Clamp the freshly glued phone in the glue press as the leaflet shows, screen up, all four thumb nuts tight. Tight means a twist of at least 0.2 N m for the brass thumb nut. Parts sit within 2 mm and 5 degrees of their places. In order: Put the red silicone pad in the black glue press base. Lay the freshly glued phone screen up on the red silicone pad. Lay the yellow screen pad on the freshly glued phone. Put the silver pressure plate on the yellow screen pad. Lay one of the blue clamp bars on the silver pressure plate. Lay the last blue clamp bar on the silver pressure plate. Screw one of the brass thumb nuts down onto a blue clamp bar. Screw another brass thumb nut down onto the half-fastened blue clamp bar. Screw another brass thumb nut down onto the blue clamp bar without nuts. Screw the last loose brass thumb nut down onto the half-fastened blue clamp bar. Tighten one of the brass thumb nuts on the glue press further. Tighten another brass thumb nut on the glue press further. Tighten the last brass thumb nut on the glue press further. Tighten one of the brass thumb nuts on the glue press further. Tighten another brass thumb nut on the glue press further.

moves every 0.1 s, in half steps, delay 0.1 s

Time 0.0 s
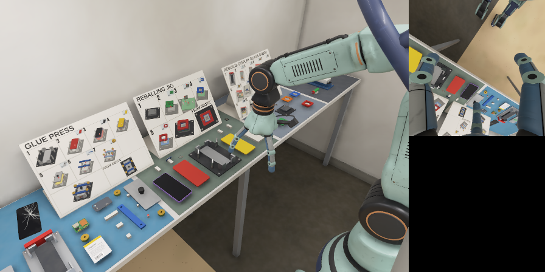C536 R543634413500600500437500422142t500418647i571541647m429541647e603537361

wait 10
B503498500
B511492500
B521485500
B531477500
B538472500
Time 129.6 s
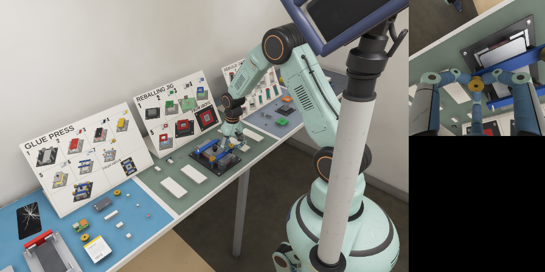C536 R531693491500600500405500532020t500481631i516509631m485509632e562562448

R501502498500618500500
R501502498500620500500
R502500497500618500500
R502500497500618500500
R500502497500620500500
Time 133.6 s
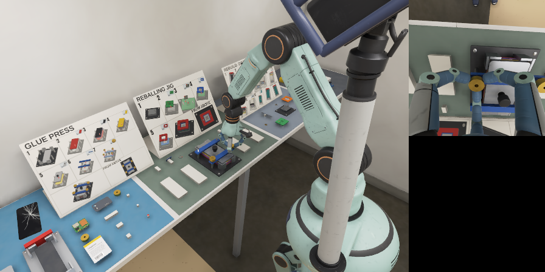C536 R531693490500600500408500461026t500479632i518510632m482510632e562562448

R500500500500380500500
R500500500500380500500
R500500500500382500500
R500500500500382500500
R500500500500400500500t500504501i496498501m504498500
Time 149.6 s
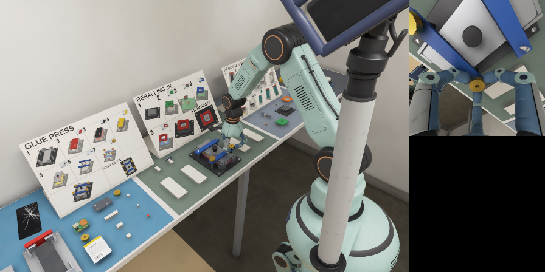C536 R531693490500600501537500593029t500477633i519511633m481512632e562562448

R500500500498388499500
R500500500500388500500
R500500500499388502500
R500500500500388500500
R500500500500388500500
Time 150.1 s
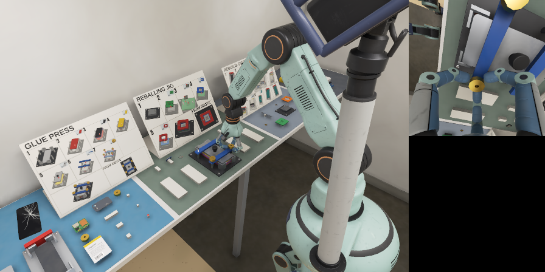C536 R531693490500600500437500578029t500477633i519511633m481512632e562562448

R500500500500388500500
R500500500500388500500
R500500500498388499500
R500500500498388499500
R500500500500388500500
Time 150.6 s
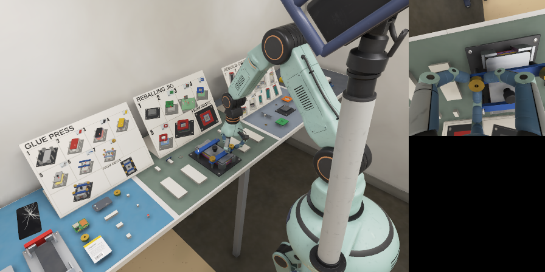C536 R531693490500600500401500483029t500477633i519511633m481512632e562562448

R500500500500388500500
R500500500500390500500
R500500500500402500500t500505500i496498500m504497500
R500500500500480500500
R500500500500566500500t500505500i496498500
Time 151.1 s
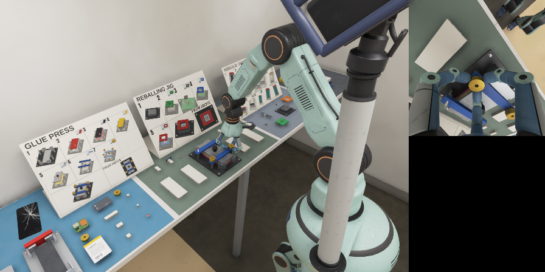C536 R531693490500600500454500411025t500479633i518510633m483511632e562562448

R500500500500606500500t500500499i499500499m500499500
R498502499500614500500t500502498i495498497m503497498
R498502499500612500500t500505496i491496495m507495495
R500500500500612500500t500508495i489495493m510494493
R500500500500614500500t500507496i490496494
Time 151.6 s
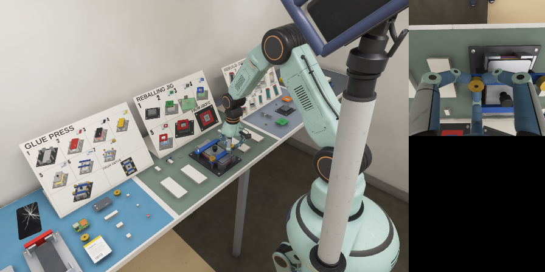C536 R531693490500600500401500488021t500481632i516508632m484509632e562562448

R500500500500614500500
R500498500500612500500
R500498500501612498500
R500500500501612498500
R500500500500614500500
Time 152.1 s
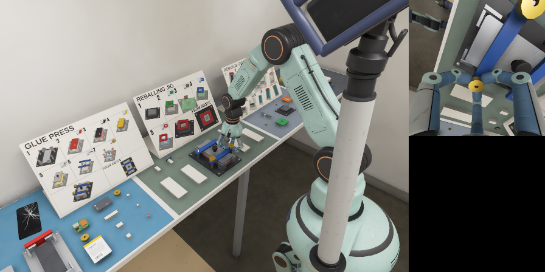C536 R531694490500600500441500581021t500482632i516508632m484510632e561562448

R500498500500612500500
R501498498500612500500
R501498498502614501500
R501498498502614501500
R501498498500612500500
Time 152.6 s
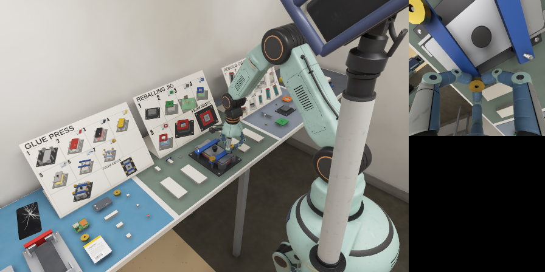C536 R531694490500600500542500591021t500482632i516508632m484510632e562562448

R501498498500610500500
R501498498500612500500
R500498497500612500500
R500498497501612498500
R500498497501614498500t500504498i492498496m507495496
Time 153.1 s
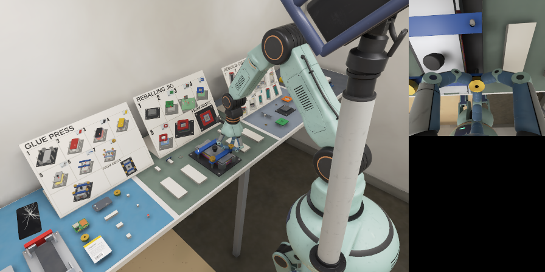C536 R531694491500600500600500508021t500482632i516508632m484510632e562562448

R500498497500614500500t500501499i497499499m502498499
R500498497500604500500t500499500i501500500m499500500
R498500499500564500500t500497500i502501500m497501500
R498500499500524500500
Rm498501500
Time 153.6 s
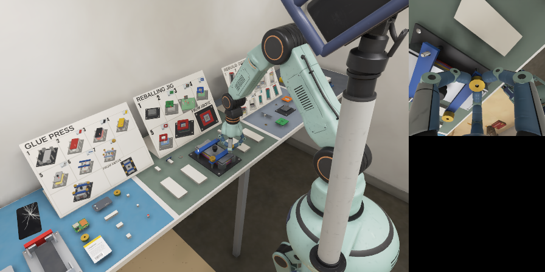C536 R531693490500600500574500433025t500479632i519509633m483511632e562562448

Ri500501499
R500498500i499501499
R500484500
R500468500
R500456500
R500452500i500501500
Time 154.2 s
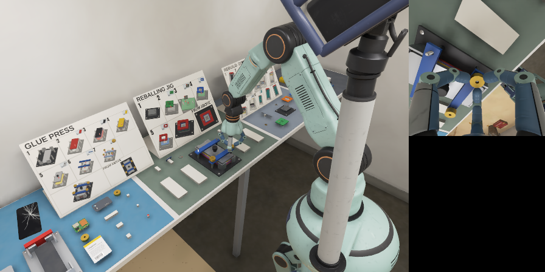C536 R531690490500600500574500432027t500478632i519510632m481511632e563560446

R500458500i501501500
R500470500t500499500m499500500
R500484500
hold
hold
